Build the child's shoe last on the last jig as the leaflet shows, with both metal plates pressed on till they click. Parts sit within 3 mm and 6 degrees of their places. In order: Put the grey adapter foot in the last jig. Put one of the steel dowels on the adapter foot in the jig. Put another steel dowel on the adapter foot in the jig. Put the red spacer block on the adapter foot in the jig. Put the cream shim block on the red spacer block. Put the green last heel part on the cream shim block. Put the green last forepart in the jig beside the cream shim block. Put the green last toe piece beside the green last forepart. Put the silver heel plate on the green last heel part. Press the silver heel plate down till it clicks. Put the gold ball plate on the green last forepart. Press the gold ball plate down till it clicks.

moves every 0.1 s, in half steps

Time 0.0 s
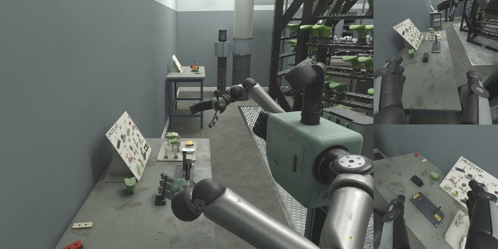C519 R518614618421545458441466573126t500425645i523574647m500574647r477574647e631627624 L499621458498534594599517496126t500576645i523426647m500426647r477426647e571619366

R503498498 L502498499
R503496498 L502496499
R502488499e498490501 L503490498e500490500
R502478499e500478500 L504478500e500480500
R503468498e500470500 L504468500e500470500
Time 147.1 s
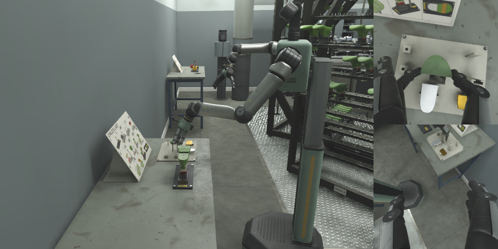C519 R566612794469579446413500549126t500425645i523574647m500574647r477574647e665547838 L481672691451587498498501600055t500538645i523410639m500465646r477408638e575616631

L503458495501506502500i500503502e514512506
L505444490500514506500r500503502e525518499
L509440474501526510500r500504502e538524480
L511444455502536514500e544526461
L511450436503544518500
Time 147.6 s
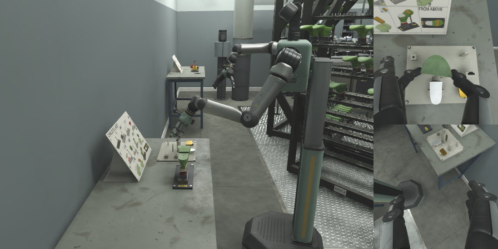C519 R566612794469579446413500549126t500425645i523574647m500574647r477574647e665547838 L483658686445583508516501599055t500538645i523413641m500465646r477415642e584622627

L514456424506550519500r500504502
L514462418507552515500e532502442
L515468414507554510500r500504502e512486438
L516474411506554506500e492466421
L515478409505556503500r500503501e476448411
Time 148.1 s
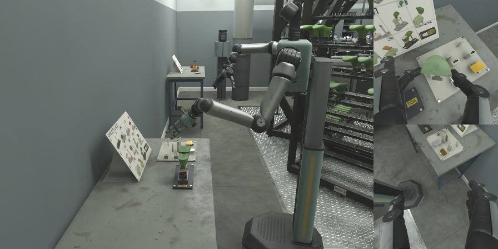C519 R566611794469579446413500549126t500425645i523574647m500574647r477574647e665547838 L486649667445575537557502582055t500538645i523413641m500465646r477418644e592620608

L516482411501556497500e462426405
L514482412499556496500r500503501e452404402
L514486412496554493500e444390415
L513490416491552492500e438388442
L511492423487550493500e437398472
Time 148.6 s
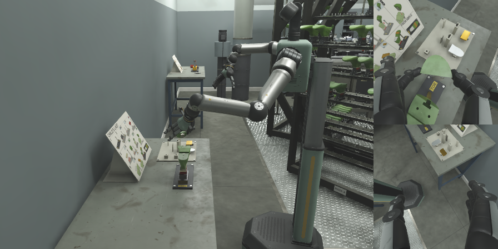C519 R566611794469579446413500549126t500425645i523574647m500574647r477574647e665547838 L491645642475577558593501538055t500538645i523413641m500465646r477422645e580595585

L511496434486546494500e436408495
L511500448486540494500e441418506
L509504462488532495500e450430514
L505508477491522499500e465456515
L505514488494510500500e479484515
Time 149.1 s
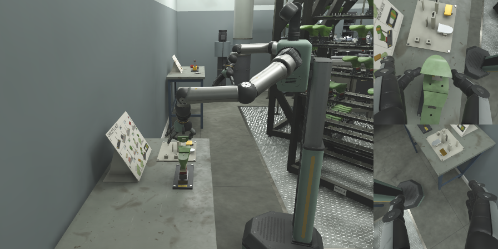C519 R566611794469579446413500549126t500425645i523574647m500574647r477574647e665547838 L493646630498584554600500504055t500538645i523413641m500465646r477422645e567576585

L505514496496504499500e489496512
hold
hold
hold
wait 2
L503498503
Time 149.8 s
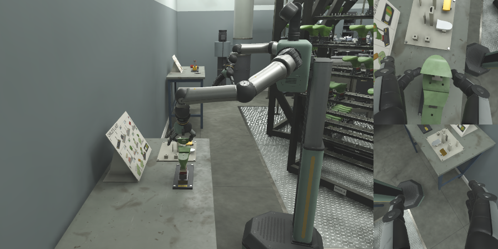C519 R566611794469579446413500549126t500425645i523574647m500574647r477574647e665547838 L493648629499585552600500502055t500538645i523413641m500465646r477422645e566575586

L504498505
hold
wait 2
L504498499
L505502496501500502500
L507506496501498502500
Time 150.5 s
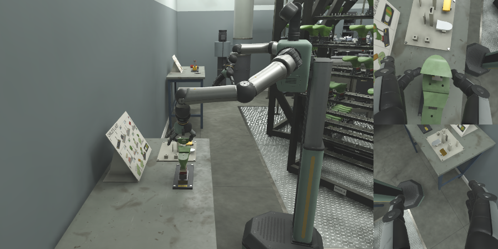C519 R566611794469579446413500549126t500425645i523574647m500574647r477574647e665547838 L493648629498585553600500502055t500538645i523413641m500465646r477422645e567576585

L508508498e501498497
L504510501e497494503
L503508501
L504506499
L503504497
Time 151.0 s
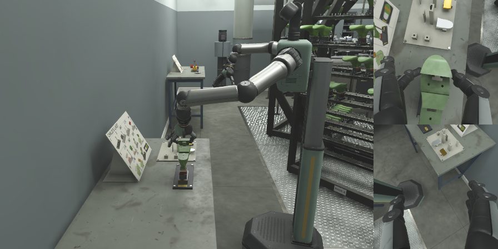C519 R566611794469579446413500549126t500425645i523574647m500574647r477574647e665547838 L494651629498585553600500503055t500538645i523413641m500465646r477422645e567575584

L503502497e494492502
L504502499e494490500
L502500499e495496504
L502502499e495496504
L502502499e495494504
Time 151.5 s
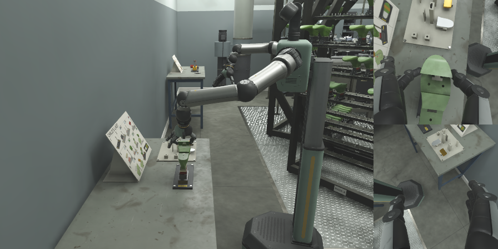C519 R566611794469579446413500549126t500425645i523574647m500574647r477574647e665547838 L494652629498585553600501503055t500538645i523413641m500465646r477422645e567574584

L504502499e495496504
L504502501e493498504
L504504501
L503506501
L503508501
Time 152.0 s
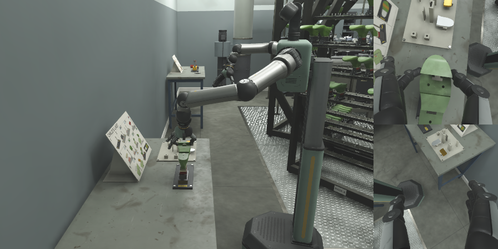C519 R566611794469579446413500549126t500425645i523574647m500574647r477574647e665547838 L494654629498585553600500503055t500538645i523413641m500465646r477422645e567573584

L503508501
L503510501500502500500
L503510501
L502508499
hold
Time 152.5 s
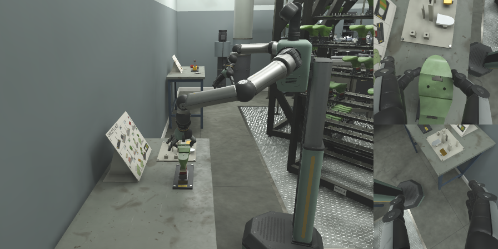C519 R566611794469579446413500549126t500425645i523574647m500574647r477574647e665547838 L494657629498585553600500502055t500538645i523413641m500465646r477422645e566574585

hold
L503502501
hold
Lt500482497m500528493
Lt500493499m500511498
Lt500501500m500500501
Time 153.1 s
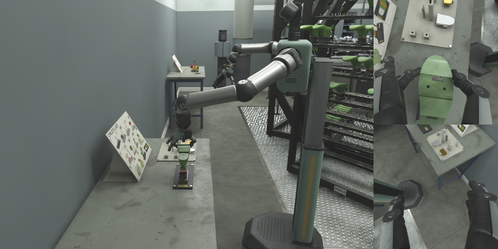C519 R566611794469579446413500549126t500425645i523574647m500574647r477574647e665547838 L494657629498585553600500503055t500538645i523413641m500465646r477422645e566574586

Lm500499500
Lt500501500
L502498499m500499500
Lt500502500m500498500
Lt500506500i500496497m500493500r500493497
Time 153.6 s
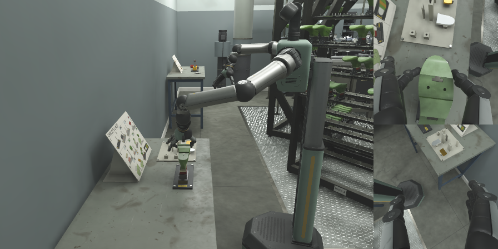C519 R566611794469579446413500549126t500425645i523574647m500574647r477574647e665547838 L494657629498585553600500502060t500541645i523413641m500463646r477422645e566575586

Lt500511500i500492494m500490500r500486492
Lt500509500i500492494r500486492
Lt500505500i500490492r500487491
Lt500501500i500491493r500489492
Lr500491494
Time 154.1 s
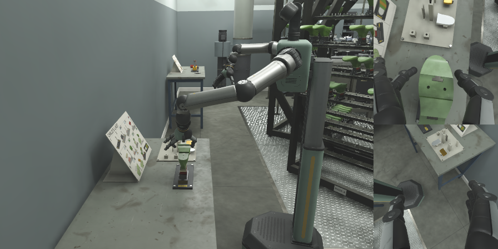C519 R566611794469579446413500549126t500425645i523574647m500574647r477574647e665547838 L493657629498585553600500502078t500549645i523400631m500453646r477403634e566575586

L504492501t500496500i500496496m500504500r500492494
L504478501t500494500m500505500
L503462503503494501500t500495500m500505500
L504448511507484502500e523484466
L506450525511470501500t500499500m500503500
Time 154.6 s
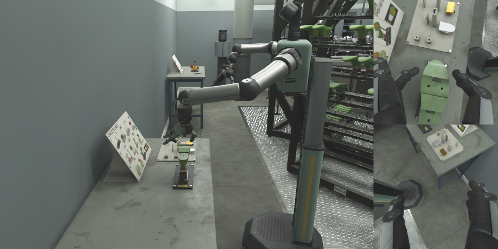C519 R566611794469579446413500549126t500425645i523574647m500574647r477574647e665547838 L493648631493583555599501511068t500544645i523402633m500458646r477397629e569572581

L509462548516458503500t500493500i500497498m500511499r500503502
L510480566518450505500t500499500i500496496m500501500r500500499
L509492575517446507500t500499500r500499499
L507502584513444508500
L509512589511444507500r500499500
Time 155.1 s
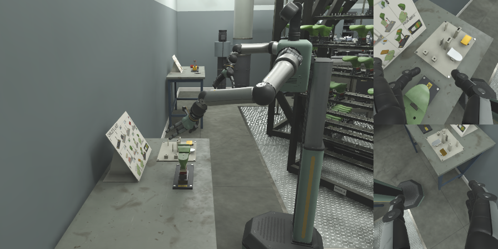C519 R566611794469579446413500549126t500425645i523574647m500574647r477574647e665547838 L495645648465575556585501552064t500542645i523398630m500460646r477397628e583575570

L510522591506444505500
L507530590500442500500
L507536588497446497500e477590572
L507542582494450494500e492624601
L507548575493452490500e510642627
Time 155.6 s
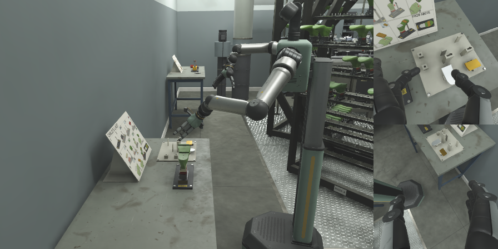C519 R566611794469579446413500549126t500425645i523574647m500574647r477574647e665547838 L495655674443577529544500590065t500542645i523398629m500460646r477397629e581597585

L508564571493452485500e515626640
L506578567493450483500e513598643
L507586555493458483500e515568621
L508590537495468485500e515542589
L506582519497478490500e514524557
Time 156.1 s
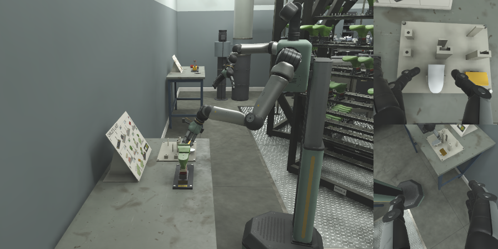C519 R566612794469579446413500549126t500425645i523574647m500574647r477574647e665547838 L496677688449586504507500600065t500542645i523398629m500460646r477397629e586621617

L503564503499490496500e510514531
L503546497e507508517
L503530497e503504510
L502514499499500503500e499500504
hold
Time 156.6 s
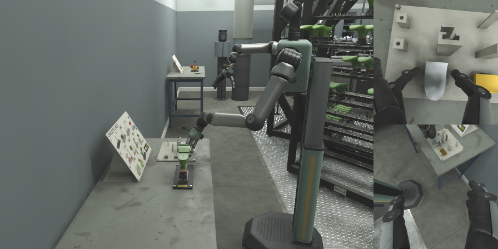C519 R566611794469579446413500549126t500425645i523574647m500574647r477574647e665547838 L497686688449586502504500600065t500542645i523398629m500460646r477397629e589623622

hold
L501500497
Lt500498500m500502500
L501502497t500495500m500505500
L501504497t500491500m500509500
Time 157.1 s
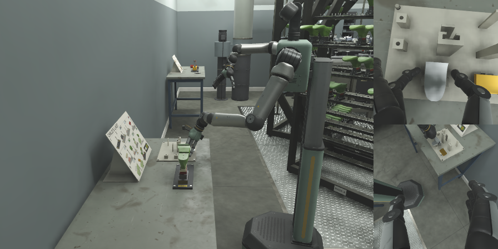C519 R566611794469579446413500549126t500425645i523574647m500574647r477574647e665547838 L497686688449586502504501600060t500540645i523398629m500462647r477397629e588623622

Lt500489500m500511500e505504509
L501500497502500499500t500488500m500512500
Lt500495500m500503500
Lt500495499i500501502m500508498r500501501
Lt500489497i500503503m500520494r500504503
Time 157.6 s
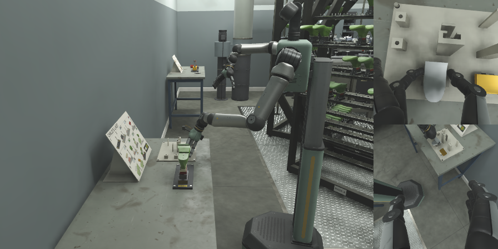C519 R566612794469579446413500549126t500425645i523574647m500574647r477574647e665547838 L497687688449586502504500600045t500532645i523398629m500470647r477398630e590624622

Lt500482494i500506505m500530489r500507506
Li500506505r500507505
Lt500480494i500506505m500530490r500506505
Li500506505r500506505
Li500507505r500507504
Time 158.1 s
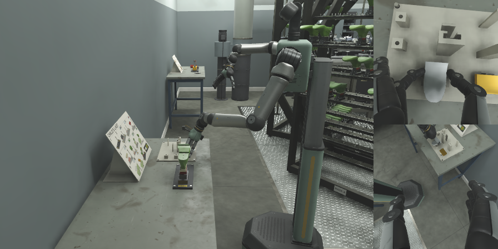C519 R566612794469579446413500549126t500425645i523574647m500574647r477574647e665547838 L497687688449586502504500600042t500531644i523405636m500471646r477406636e590624622

Li500507505r500506504
Li500507504r500505503
Li500506504r500507504
L501500496r500505503
Li500504502r500504502
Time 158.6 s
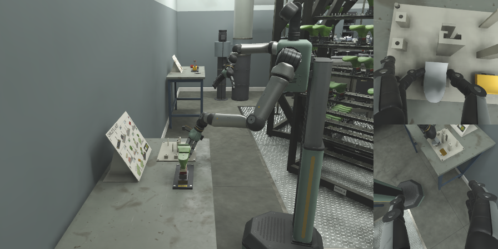C519 R566612794469579446413500549126t500425645i523574647m500574647r477574647e665547838 L496687688449586502505500600042t500531644i523414642m500471646r477416643e590624622

Li500502501r500503501
hold
Li500502501r500503501
L501492497r500504502
L501482497
L501464496501504502500e511508503
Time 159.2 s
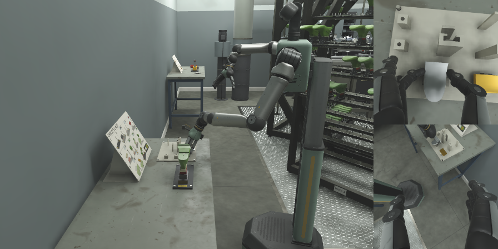C519 R566612794469579446413500549126t500425645i523574647m500574647r477574647e665547838 L496684688449586503505500600042t500531644i523418644m500471646r477422645e590624622

L500446492501510504500
L500428481502518506500
L497412465501526510500
L495406445504536513500e535508470
L491408423505546517500e533506473
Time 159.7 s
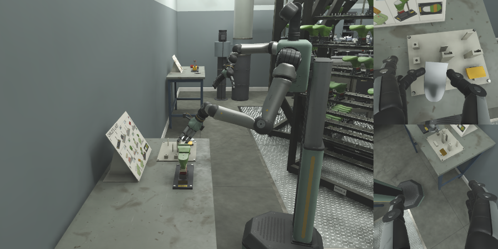C519 R566611794469579446413500549126t500425645i523574647m500574647r477574647e665547838 L495662678443581518530500595042t500531644i523418644m500471646r477423646e598626617

L487418406507552515500e513496469
L489430397508554512500e485474446
L487442393507556508500e463448415
L487452393505556503500e448420388
L486458389502558499500e439390379
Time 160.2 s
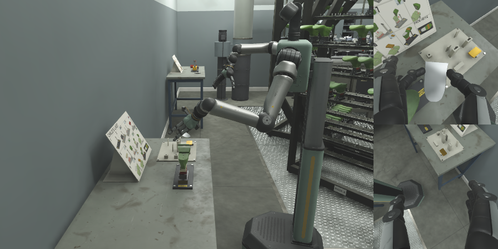C519 R566612794469579446413500549126t500425645i523574647m500574647r477574647e665547838 L493647654451574546569501572042t500531644i523419644m500471646r477423646e595616597

L486466389499558496500e432372396
L487474397496552495500e430374430
L487482406494546494500e427390468
L491490419492542494500e424408499
L493494439491534497500e434422510
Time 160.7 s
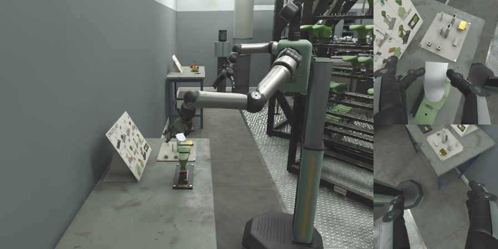C519 R566611794469579447413500549126t500425645i523574647m500574647r477574647e665547838 L489642629480578560595500531042t500531644i523419644m500471646r477423646e576586581

L497498457491526497500e448430514
L499502463491522499500e453436517
L500504466491520499500e451442526
L500506466491520499500e449446537
L500510473491518499500e450456547
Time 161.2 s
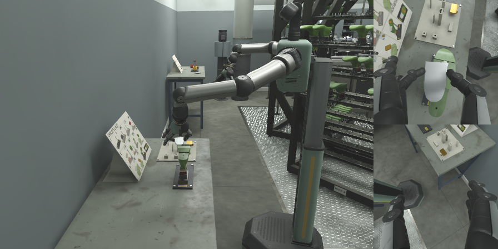C519 R566611794469579446413500549126t500425645i523574647m500574647r477574647e665547838 L488643617495583556600500508042t500531644i523419644m500471646r477423646e564569586

L502516480493516498500e451468557
L507520487493516498500e447478573
L501512483492514500500e452484580
L498512486492510502500
L502516493494508502500
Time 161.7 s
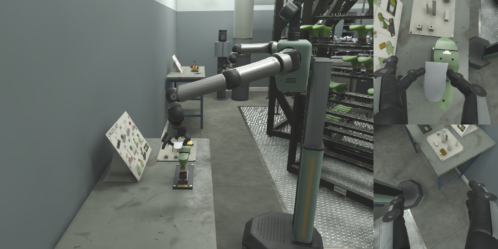C519 R566612794469579446413500549126t500425645i523574647m500574647r477574647e665547838 L487648613502586551600500496042t500531644i523419644m500471646r477423646e552564602

L508512498
hold
hold
hold
hold
L513500494
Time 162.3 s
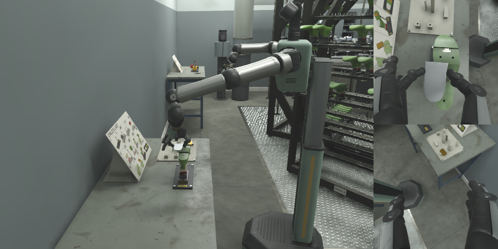C519 R566611794469579446413500549126t500425645i523574647m500574647r477574647e665547838 L487649613503586551600500495042t500531644i523419644m500471646r477423646e552564603

L521500481e516500470
L529498466503498501500e531496438
L533500458503498503500e542492426
L529510466503498503500e533498450
L521518481e516502478
